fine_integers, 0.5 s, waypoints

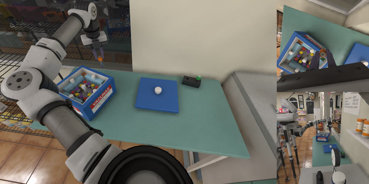R 786 300 219, 8 4 -100, 52 -85 1, 22. Base. Head 8 50. Camera 246 11 600, 64 9 -77, 14 -99 0
78556,29961,21891,-30059,-8471,-1439,2209,0,0,0,1377,8738

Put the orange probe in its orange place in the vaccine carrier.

76560,42072,20924,-30022,-8315,-1590,1487,11,7,1,1371,8739
